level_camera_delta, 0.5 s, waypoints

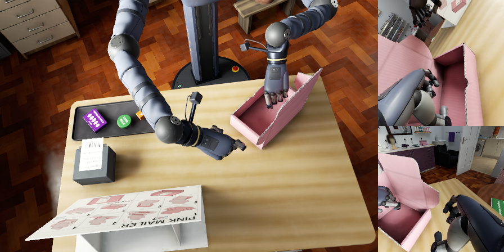R 44 790 353, 37 80 47, 80 -1 -60, 29, tips 16 17 107, 16 77 107, 6 43 74, -10 40 66, -22 39 59. L 202 869 523, 20 98 -9, 24 4 97, 29, tips 16 -16 107, 16 -77 108, 7 -43 75, -10 -40 66, -22 -39 59. Camera 943, -9 89 44, 99 10 0

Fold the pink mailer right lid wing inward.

R558502480531538469499t500500500i500500500m500500500r500500500l500500500 L510570490503510494499t500500500i500500500m499500500r500500500l500500499
